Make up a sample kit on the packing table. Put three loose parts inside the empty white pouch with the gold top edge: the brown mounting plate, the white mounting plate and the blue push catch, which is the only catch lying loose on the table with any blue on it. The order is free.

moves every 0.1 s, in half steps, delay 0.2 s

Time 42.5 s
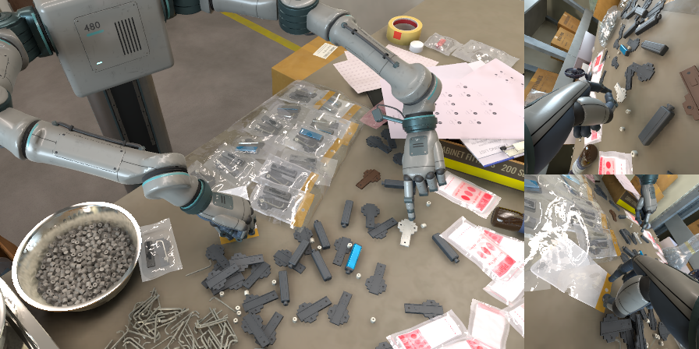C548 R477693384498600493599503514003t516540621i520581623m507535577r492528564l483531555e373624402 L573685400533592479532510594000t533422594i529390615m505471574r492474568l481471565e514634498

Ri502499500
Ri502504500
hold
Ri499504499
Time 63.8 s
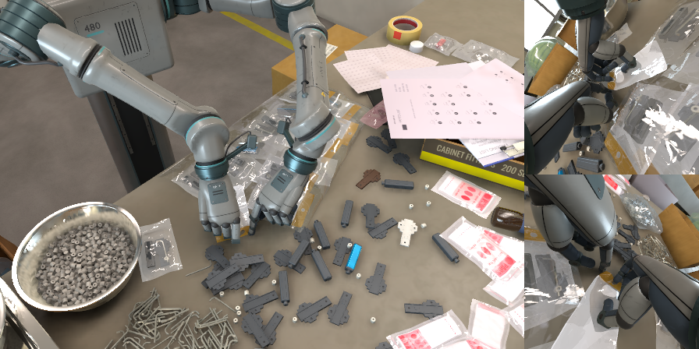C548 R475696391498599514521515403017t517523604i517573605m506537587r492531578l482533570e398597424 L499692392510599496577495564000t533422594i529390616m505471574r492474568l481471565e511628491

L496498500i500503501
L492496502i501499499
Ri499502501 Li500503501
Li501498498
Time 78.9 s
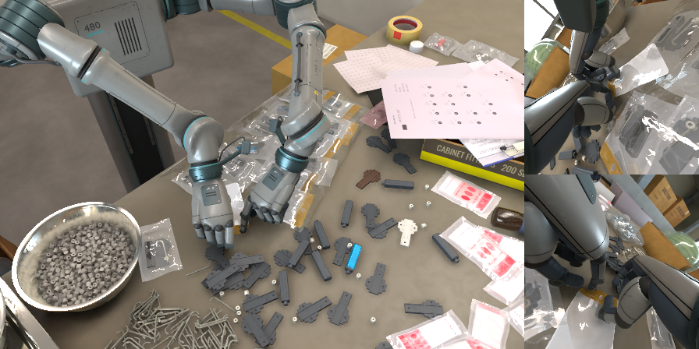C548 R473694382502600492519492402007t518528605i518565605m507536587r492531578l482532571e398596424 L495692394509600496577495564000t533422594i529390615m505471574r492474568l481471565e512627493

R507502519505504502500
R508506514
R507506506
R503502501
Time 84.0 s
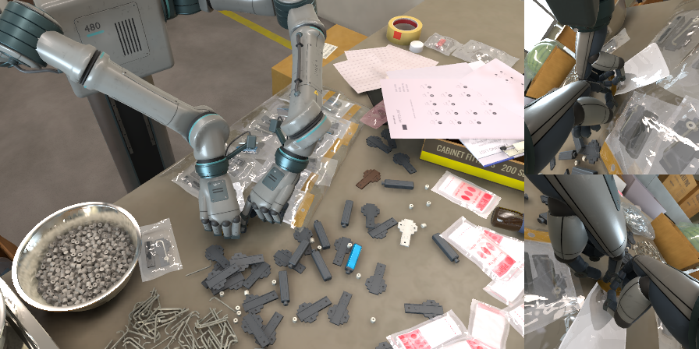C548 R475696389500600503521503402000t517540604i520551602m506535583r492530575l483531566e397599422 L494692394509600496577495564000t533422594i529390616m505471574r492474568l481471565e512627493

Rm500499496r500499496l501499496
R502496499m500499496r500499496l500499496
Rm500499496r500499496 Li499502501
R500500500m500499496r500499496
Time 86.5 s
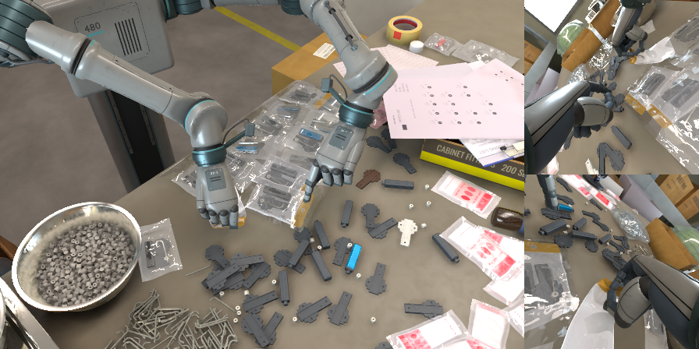C548 R475689390500600503521503402000t517540604i520551602m507532570r492529564l483531556e394595422 L525673401506600499562496578000t533422594i529389616m505471574r492474568l481471565e514622500

Lt497524520i494503501m501499503r500499501
L500500500t492554529i491505502m501497507r500498504l501499501
Lt488574523i491506503m501494511l501498504
Lt488557511i493504502r500496507
Lt488542499i495503501m500496506l501498504
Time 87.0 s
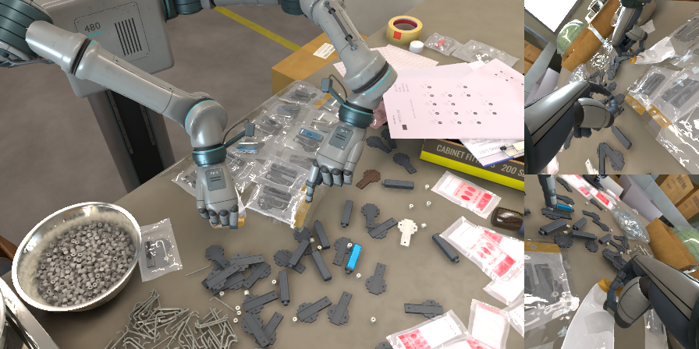C548 R475689390500600503521503402000t517540604i520551602m507532570r492529564l483531556e394595422 L525673401507600499562496578000t530443613i523392617m506470577r492473570l481471565e514622499

Lt493520497m500498503l501498503
Lr499498502
Lt499499499i500503501m500499501
R501496502497496499500 L503500501500498500500t500489500i500511503
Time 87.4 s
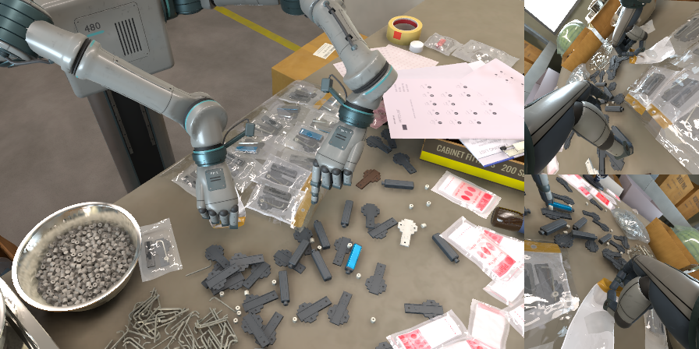C548 R475689390500600503521503402000t517540604i520551602m507532570r492529564l483531556e394595422 L525673401507600499562496578061t516506623i516397619m506465586r492470576l481469569e514622499

R501490502494492496500 L503500503500494500500t500488500
R499478503488484492500 L505500506500490500500t500490499i500509502
R498468505482476490500 L509500509500484500500t500490492i499509495
R498462505479472488500e468464506 L514498511499476498500t500489486i501514483
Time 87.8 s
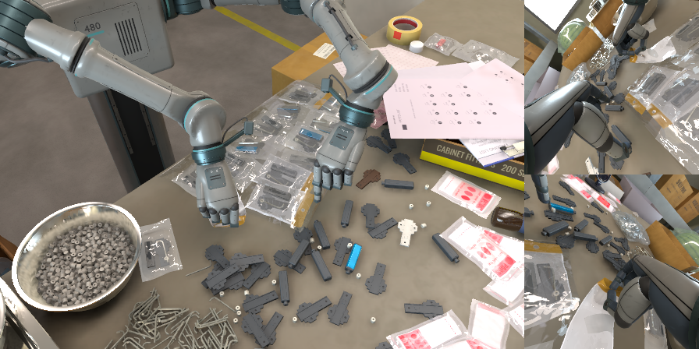C548 R475688390501600501524501403000t517540604i520551602m507532570r492529564l483531556e394594423 L526673401506600500560496580051t515500622i516405621m506464587r491468578l481468570e514622500

R499458507477468484500e464466503 L516500515499470498500t500490487i501512484
R499458507477466484500e461468502 L517500518498466501500t501489489i501509488
R496458506476466487500e459476497 L520500519498466501500t501489494i501510496e507498539
R496460506476468487500 L522500519499466498500t501493498i500501500e506500537
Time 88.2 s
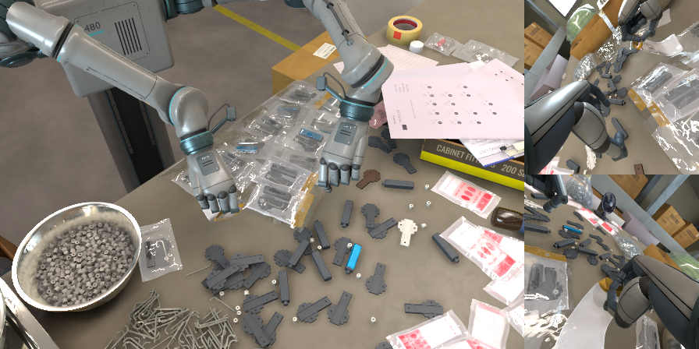C548 R475680390511599487543484411000t517540604i520551602m507532570r492529564l483531556e387586425 L528673403507600501546496589030t516487610i516420609m506464587r491468578l481468570e516621506

R498460505477468484500 L521500517499464498500t500491498i501508497m500501497r500501498l501500499e504496533
R497464503479466483500 L519500518499464498500t501497499i501504500m500500499r500501500l501500500e503490530
R496468502481466482500 L519500518499464498500m500500501
R496474502483464482500 L519500518498464501500i500502500m500500501
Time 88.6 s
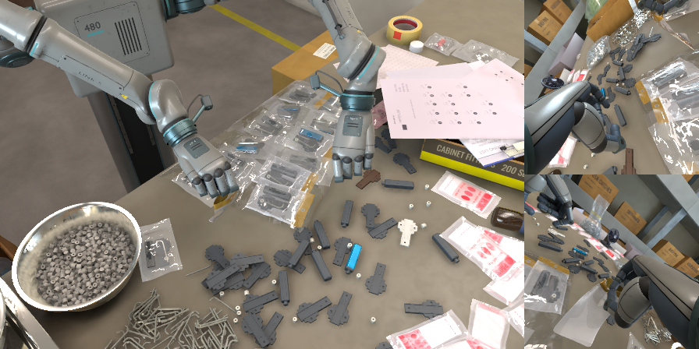C548 R475671391527593475560464429000t517540604i520551602m507532570r492529564l483531556e377583422 L533673408507600502521497598016t517476605i517427605m506464587r491468578l481468570e517620514

R498482501487464482500 L519502518498466501500t500492497i501510496m500501497r500501497l501500498
R498490501491468484500e432566448 L518504516499470498500t499500500i500502500m500499500r500499500l501500501
R502496504493472485500e420610435 L514504511499476498500t500501500i500498501m500499501r500499500
R501498502496476486500e415656435 L511504510500478500500i499494502
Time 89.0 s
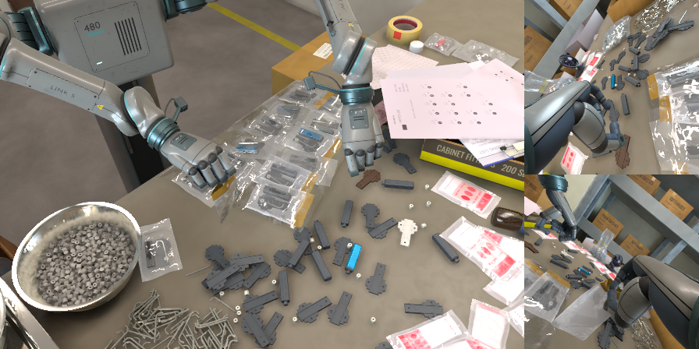C548 R475665392545585474570448452000t517540604i520551602m507532570r492529564l483531556e363589413 L537673412506600502494498600009t518473603i518433604m506464586r491469578l482468570e517618519

R496498491496476486500e416672455 L513506509500478500500t500502501
R492498486496474486500e430656481 L513508509499476498500
R493500490495472485500e451628498 L515510513499472498500e501502506
R498498495496468482500e470592507 L517512512500470500500e499494503
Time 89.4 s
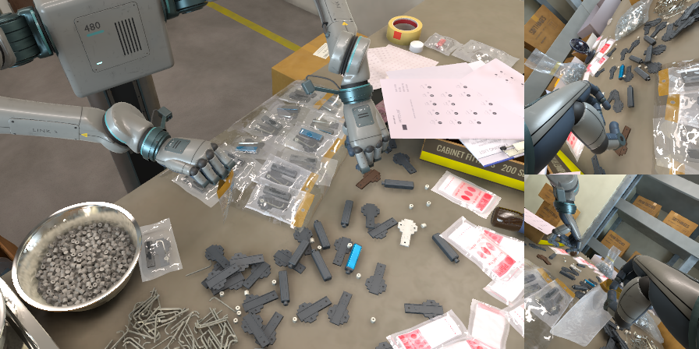C548 R476664393559579482573439470000t517540604i520551602m507532570r492529564l483531556e343626401 L541674414507600503474499596012t517473604i518431605m506463587r491468578l482468571e517617522

R498500496497462479500 L517516512500468500500
R498502496497460479500 L516520510500466500500
R499502498495460480500 L515520509499464498500
R500506500495464480500 L514522507499468498500
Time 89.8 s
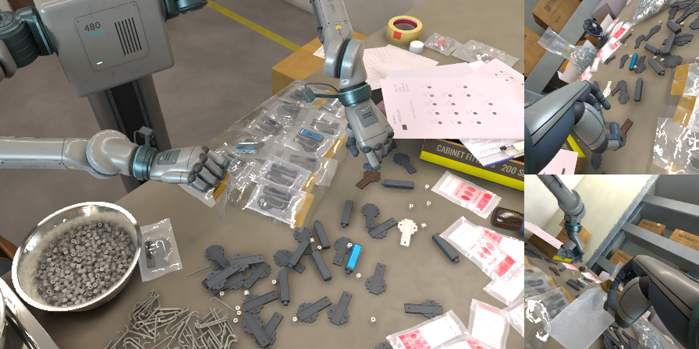C548 R475663393570571494570430487000t517540604i520551602m507532570r492529564l483531556e339638402 L544677417506600504455499589012t517474604i517431605m506463587r491468578l482468571e517616522

R500514500499468483500 L512522508500474500500
R502522499499474487500 L510518507500480500500
R502524499498478490500 L508514503500486500500
R501524502499486494500 L505510502500492500500
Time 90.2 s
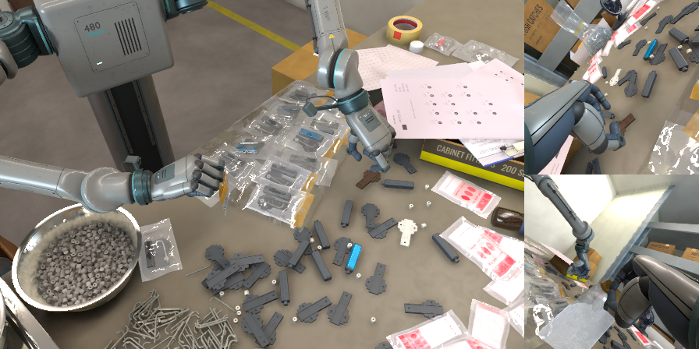C548 R476665393578561512561421507000t517540604i520551602m507532570r492529564l483531556e342640401 L547681418505600505435500576012t517474604i517431605m506463587r491468578l482468571e517615520

R501522502e513502499 L503506503
R500516500e508498498
hold
hold
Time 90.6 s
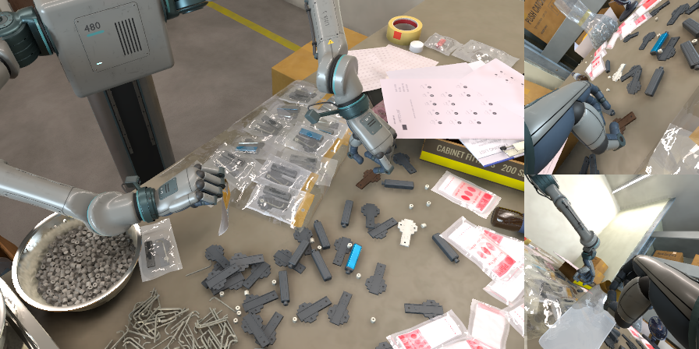C548 R476670393579557520556418514000t517540604i520551602m507532570r492529564l483531556e346640401 L548684419505600505430500571012t517474604i517431605m506463587r491468578l482468571e517615519

hold
hold
hold
R504500505 L494518496
R510502507500502500500 L490536492
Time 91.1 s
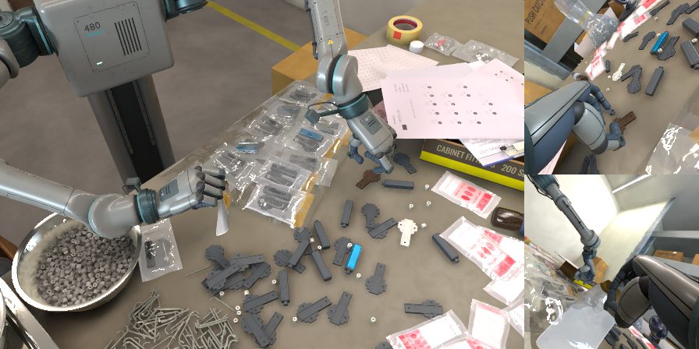C548 R476671393579557520556418514000t517540604i520551602m507532570r492529564l483531556e347640401 L548684419505600505430500571012t517474604i517431605m506463587r491468578l482468571e517615519

R517504508e513498499 L491544491
R521504508500502500500e519496498 L497542493e502518486
R522504510e517498499 L499532498
R523504512500502500500e515502500 L501520502
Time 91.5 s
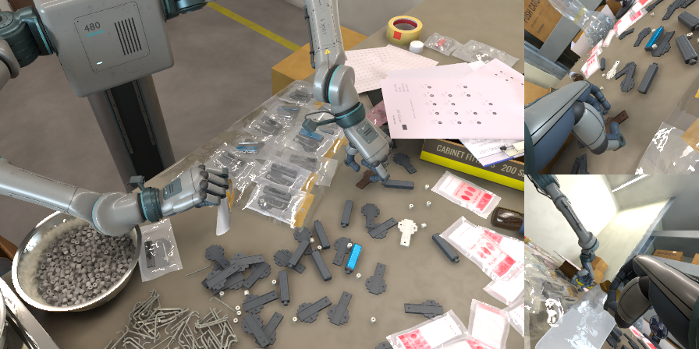C548 R478671394579557520556418514000t517540604i520551602m507532570r492529564l483531556e348640400 L546690418505600505430500571012t517474604i517431605m506463587r491468578l482468571e517616517

R522504510500504500500e515502500 L500512500
R519508509e515500500 L500510500
R517506508e515500500
R513504505500502500500e511500499 L498508501i500499501
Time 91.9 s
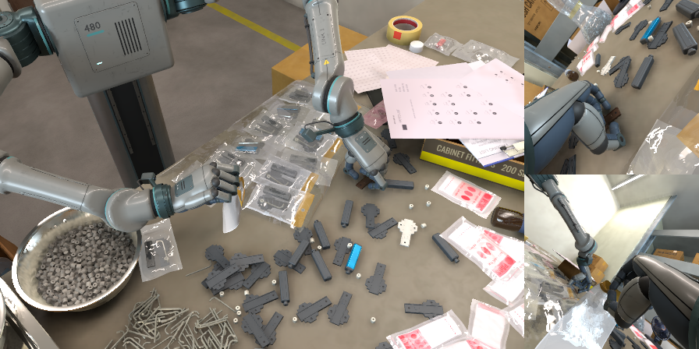C548 R483672396580558518556418513000t517540604i520551602m507532570r492529564l483531556e352640400 L546695417505600505430500571012t517474604i517431605m506463587r491468578l482468571e517619516

R508504503
Li500499502
hold
hold
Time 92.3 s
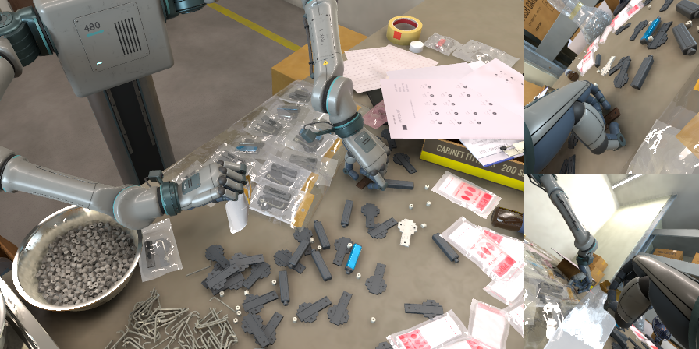C548 R485673397580557517556418512000t517540604i520551602m507532570r492529564l483531556e355639400 L546695417505600504430501571012t517474604i517431604m506463587r491468578l482468571e517619516

hold
R502502499 L500508500t500495500i500504501
Li500504500
Li500504500
Li501505500
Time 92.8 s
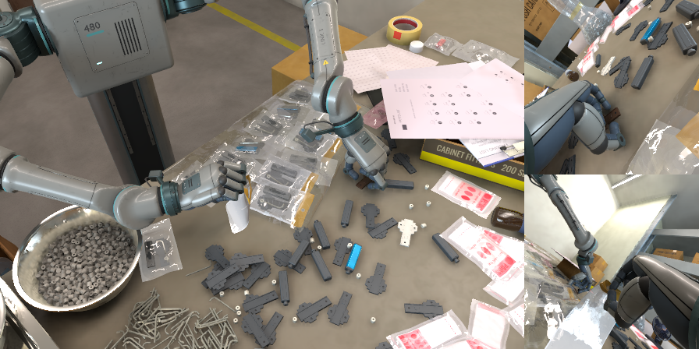C548 R485673398580557517556418512000t517540604i520551602m507532570r492529564l483531556e355640400 L546695417505600504430501571011t517473604i517431605m506463587r491468578l482468571e517619516

Lt500499500
Lt500503500i500504500
Li500504500
Li500504500
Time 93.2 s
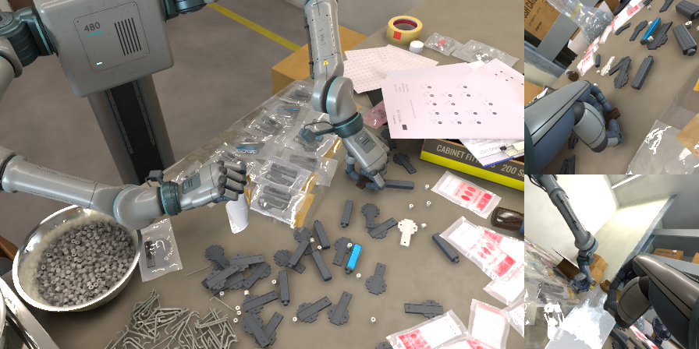C548 R485673398580557517556418512000t517540604i520551602m507532570r492529564l483531556e355640400 L546695417505600504430501571004t517469604i518437604m506463587r491468578l482468571e517619516

Li500504500
L500504500i500504500
L500500500502500499500i500504499
L500496500t500498499i500501499
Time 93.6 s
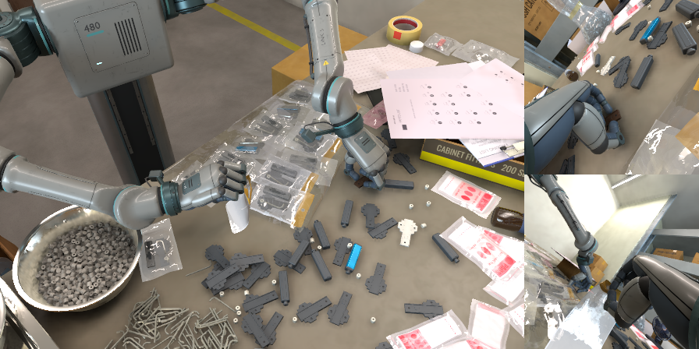C548 R485673398580557517556418512000t517540604i520551602m507532570r492529564l483531556e355640400 L546695417505600504430500571004t517472604i519442603m506463587r491468578l482468571e517619516

L500490500t501495498i501502498m500501498r500501497l501500498
L500482500m500502496r500501496l501500497
L500478500t501495499i501504499m500502496r500501496l501501497
L502474499t500497501i500502500m500499502r500500501l500499502
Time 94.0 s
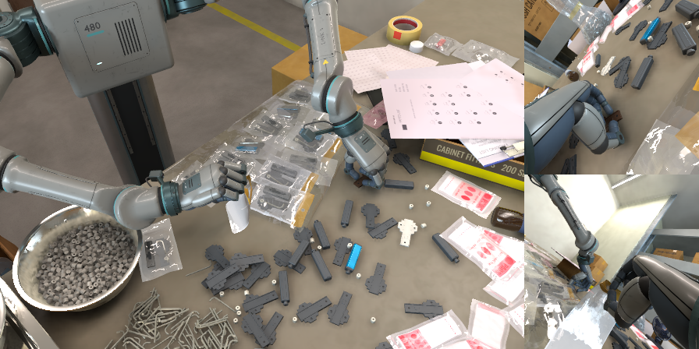C548 R485673398580558517556418512000t517540604i520551602m507532570r492529564l483531556e355640400 L546694418505600505430500571001t517470603i519444603m506464586r491468578l482468570e517618516

L502470499t500496502
L500468500t500496501
L499480498t500495500r500500501
Lt500495500
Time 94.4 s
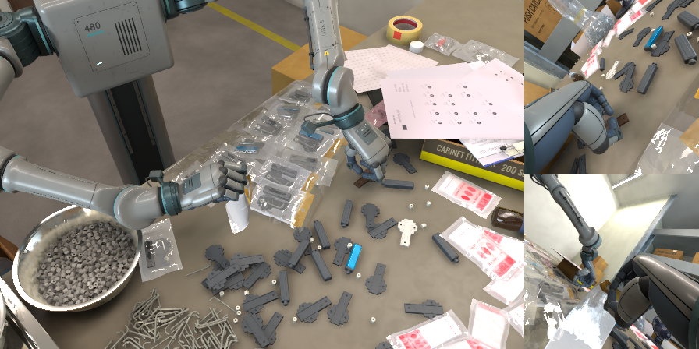C548 R485673398580557517556418512000t517540604i520551602m507532570r492529564l483531556e355640400 L546688418506600505430500571000t518465604i520447602m507464586r491469577l482468569e517617517

Lt500495500
Lt500501500i499494502
L503504501t499510499i498487503
L503508501499500503500t500511500
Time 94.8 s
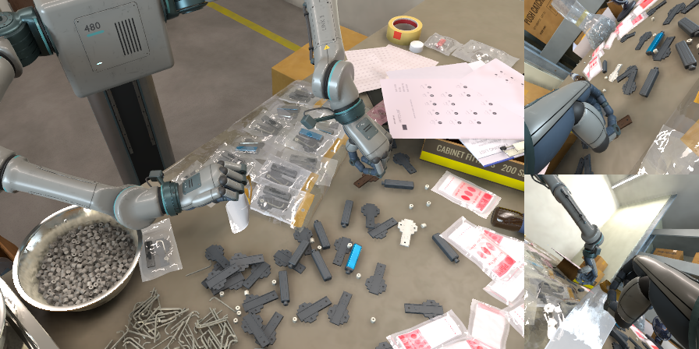C548 R485673398580558517556418512000t517540604i520551602m507532570r492529564l483531556e355640400 L546686417506600505430500571000t518460604i520447602m507463587r491469578l481468570e517616517

L505514502497500503500t500509500
L506518504497500503500
L507520506497500503500
L506520504497500503500
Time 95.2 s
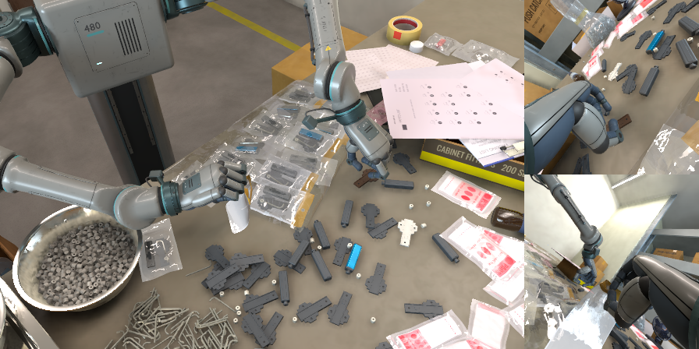C548 R485673398580558517556418512000t517540604i520551602m507532570r492529564l483531556e355640400 L547687418504600504430500571006t518469604i518434605m507463587r491469578l482468570e517616518

L506516504497500503500
L505514502
L503514503
L500516500
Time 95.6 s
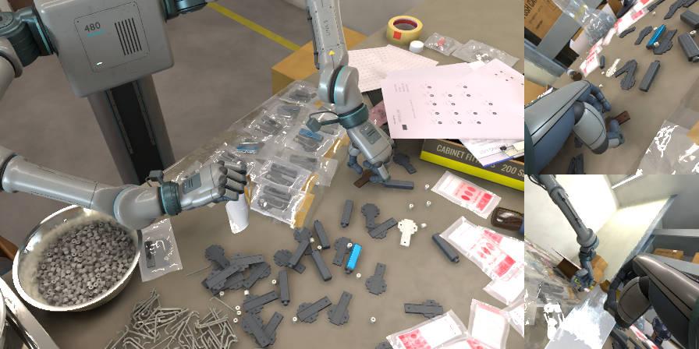C548 R485673398580558517556418512000t517540604i520551602m507532570r492529564l483531556e355640400 L548691419502600502430500571007t518471604i518434605m507463587r491469578l482468570e517618519

L499516498
L499516498
L500510500
L500506500
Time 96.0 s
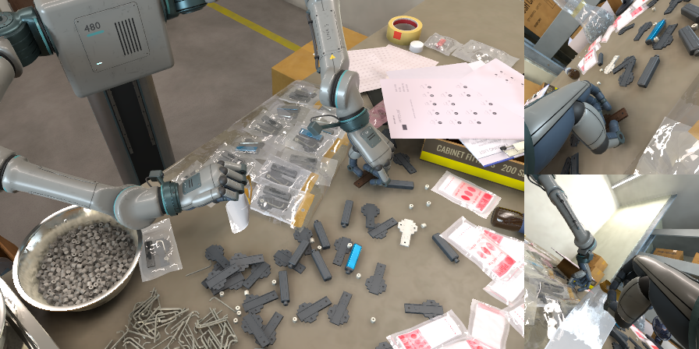C548 R485673398580558517556418512000t517540604i520551602m507532570r492529564l483531556e355640400 L548694419501600502430500571007t518471604i518434605m507463587r491469578l482468570e517619518

hold
hold
Lt500495500i500504500
hold
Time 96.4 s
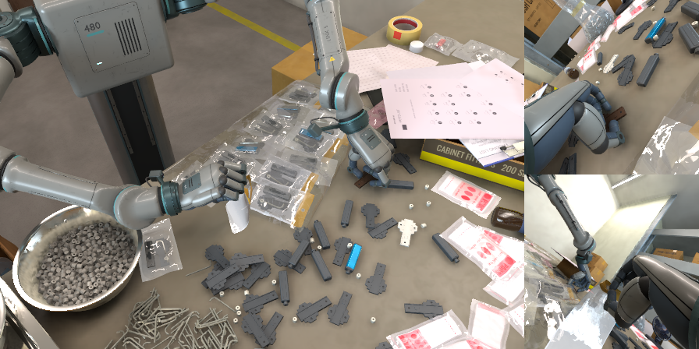C548 R485673398580557517556418512000t517540604i520551602m507532570r492529564l483531556e355640400 L548695419501600501430500571007t518471604i518434604m507463587r491469578l482468570e517619518

hold
Li501504500
Lt500502499i500500501
Lt500499498i500503499m500501498r500500498l501500499
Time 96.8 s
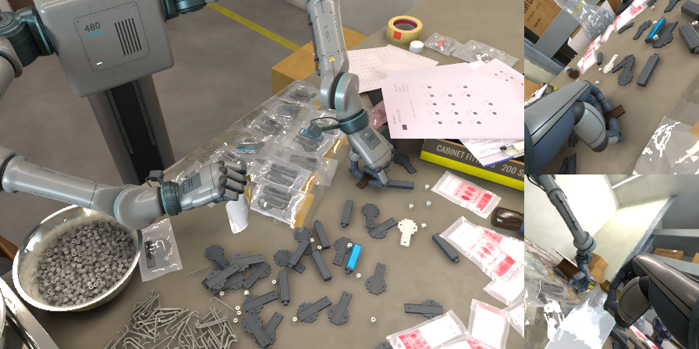C548 R485673398580557517556418512000t517540604i520551602m507532570r492529564l483531556e355640400 L548695419501600501430500571002t518467604i518438604m507463587r491469578l482468570e517619518

Lm500502496r500501496l501501497
Lt500496499i501504498m500502496l501501496
L500504500m500502496r500501496l501501496
Li501504499m500501496r500501496l501500497
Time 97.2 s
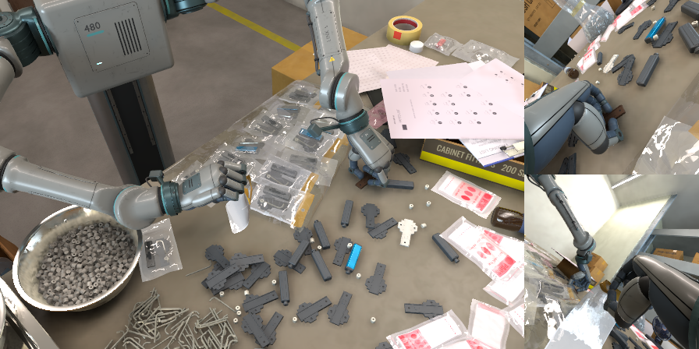C548 R485673398580558517556418512000t517540604i520551602m507532570r492529564l483531556e355640400 L548695419501600502430500571000t518467603i519439604m507464585r491469577l482468569e517619518

Lm500501496r500501496
Ll501500499
hold
hold
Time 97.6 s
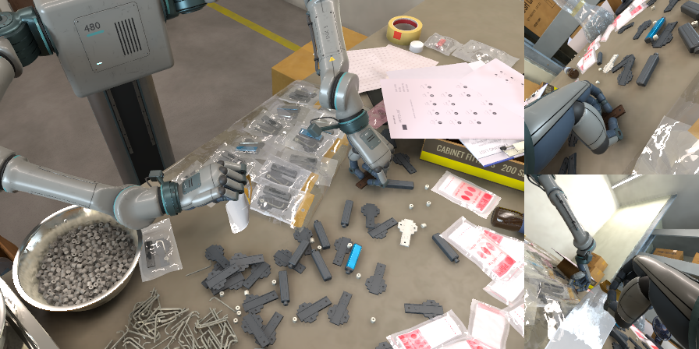C548 R485673398580557517556418512000t517540604i520551602m507532570r492529564l483531556e355640400 L548695419501600502430500571000t518466604i519439604m507466580r492470573l482469565e517619518

Lr500500498
L500504500
L500502500r500500499
hold
L502500499m500500501
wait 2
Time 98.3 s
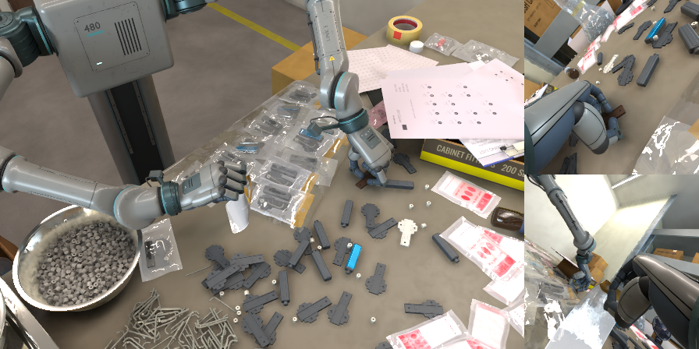C548 R485673398580558517556418512000t517540604i520551602m507532570r492529564l483531556e355640400 L548695419501600502430500571000t518465604i519440604m507466579r492470571l483469564e517619518

Lt500495498i500506498m500500499r500500498
hold
Lt501494497i501507497m500500497r500500497l501500499
L499502498t501493496i502508496r500500497l501500498
Lt501492495m500501497r500500496l501500498
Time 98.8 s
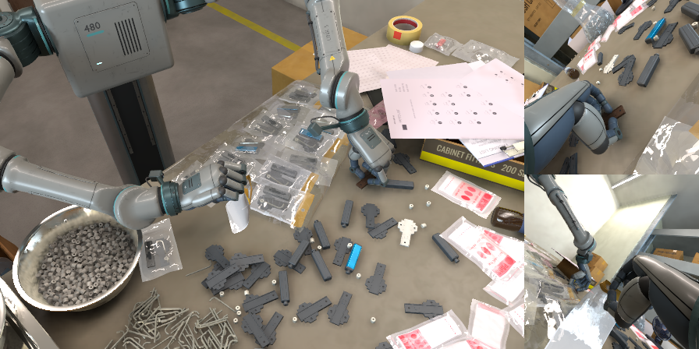C548 R485673398580558517556418512000t517540604i520551602m507532570r492529564l483531556e355640400 L548695419501600502430500571000t518465604i519440604m507466579r492470571l483469564e517619518

L500500500
L500498500t501491495i501509495m500501497r500500496l501500498
Lt501489494i501510494m500500497
L501496497
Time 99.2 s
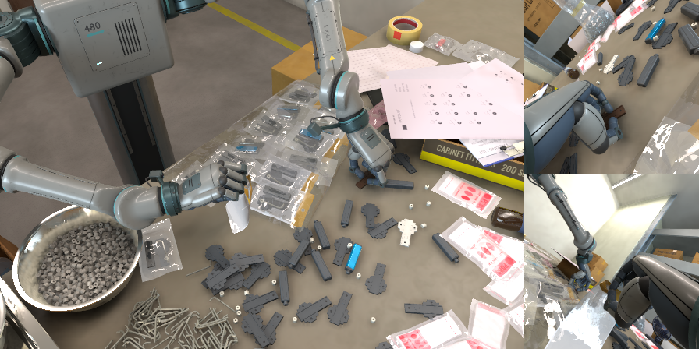C548 R485673398580557517556418512000t517540604i520551602m507532570r492529564l483531556e355640400 L548694419501600502430500571000t518465604i520440605m507467576r492471568l483469561e517619518

L502492499t501488493i502511493m500500497r499500496l501500498
L500488500
L500486500
L501482497
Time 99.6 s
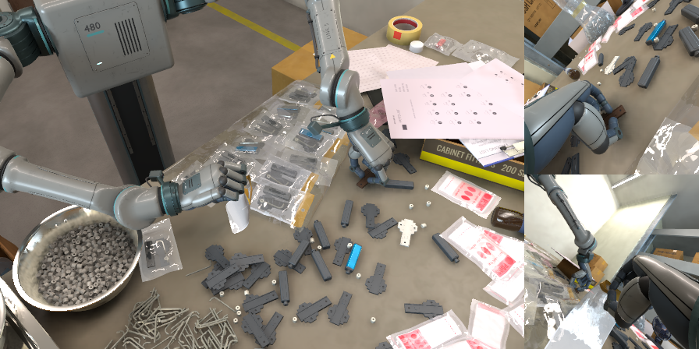C548 R485673397580558517556418512000t517540604i520551602m507532570r492529564l483531556e355640400 L548693419501600502430500571000t518465605i519440604m507467572r492471565l483469558e517619518

L502482499
L500488500
hold
hold
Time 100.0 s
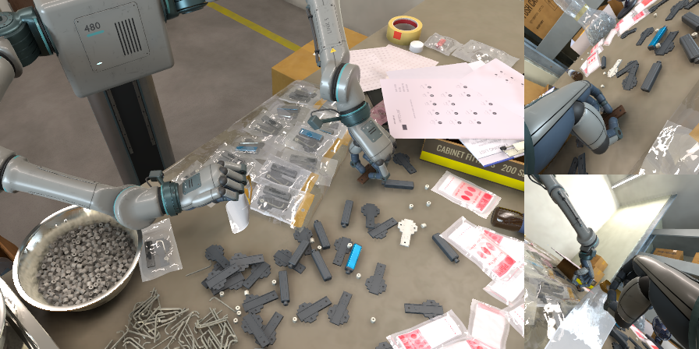C548 R485673398580557517556418512000t517540604i520551602m507532570r492529564l483531556e355640400 L548689419501600502430500571000t518465605i519440604m507467571r492471564l483469557e517617519

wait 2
L499498498
L494492496
L489484494499502503500
L483476492496502506500
L480466489494504511500
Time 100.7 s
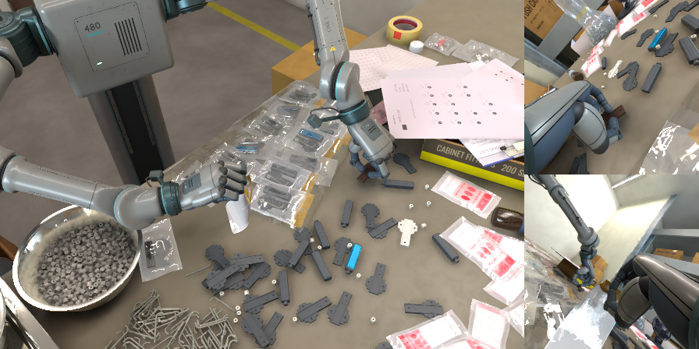C548 R485673397580558517556418512000t517540604i520551602m507532570r492529564l483531556e355640400 L548688419501600502430500571000t518465605i519440604m507467571r492471564l483469557e517617519

L474458487493506519500e500502515
L473452488489508529500
L470452487485510535500
L468450484483512539500
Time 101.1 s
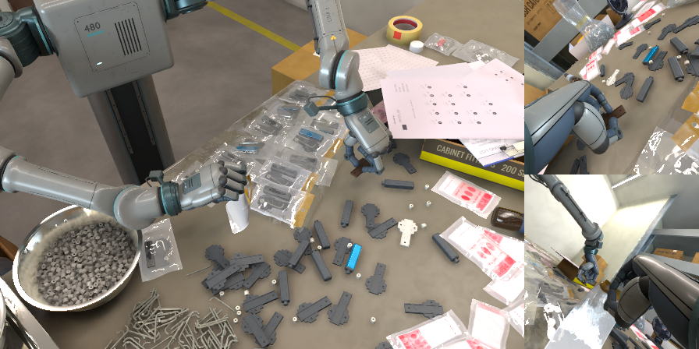C548 R485673398580557517556418512000t517540604i520551602m507532570r492529564l483531556e355640400 L543681417493600498432497574000t518465605i519440604m507467571r492471564l483469557e517616521

L468452482484514542500
L467454480482514543500
L463456477482514543500
L463460477482514543500
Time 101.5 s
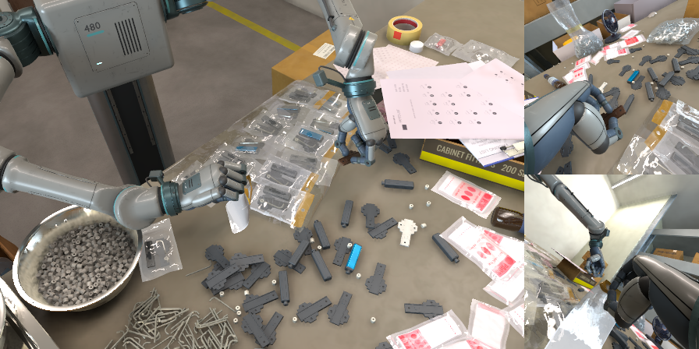C548 R485673398580558517556418512000t517540604i520551602m507532570r492529564l483531556e355640400 L534669413461591488443486581000t518465605i519440604m507467571r492471564l483469557e517618523

L462462474482514543500
L461464472482512543500
L458466471482512543500
L458468471481514544500
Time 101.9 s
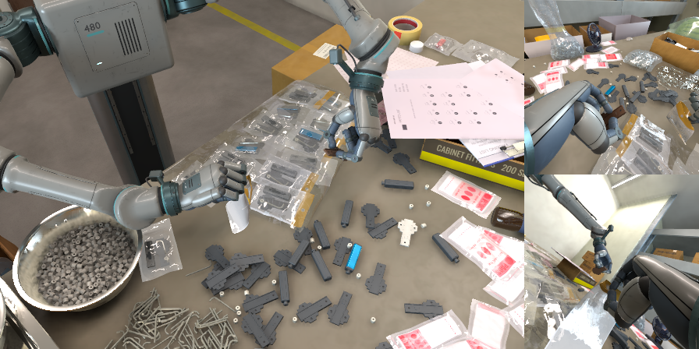C548 R485673398580558517556418512000t517540604i520551602m507532570r492529564l483531556e355640400 L525660408436575483456482588000t518465605i519440604m507467571r492471564l483469557e518620520

L458468471481514544500e500528467
L458468471482512543500e499534470
L454470471482512543500
L450476472482514543500
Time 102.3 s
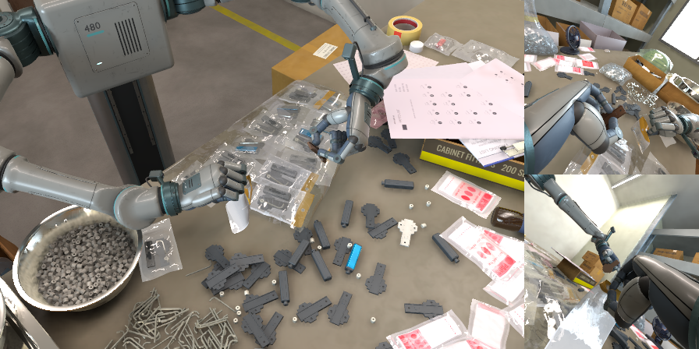C548 R485673398580558517556418512000t517540604i520551602m507532570r492529564l483531556e355640400 L515651402414548483471483594000t518465605i519440604m507467571r492471564l483469557e518624514

L445484472482514543500
L442500478483512541500
L439514486483512541500t500488492i502511494m500500499
L441526492486512537500
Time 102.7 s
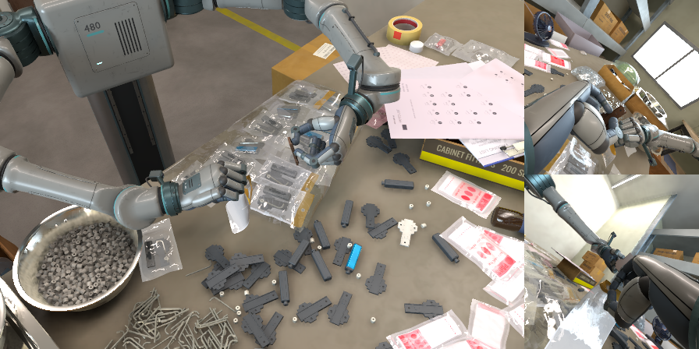C548 R485673398580558517556418512000t517540604i520551602m507532570r492529564l483531556e355640400 L504645396402516488486488598000t518465605i519440604m507467571r492471564l483469557e517631507

L451532494487510530500
L463532497490508522500
L476530500494504516500
L487522500497502508500
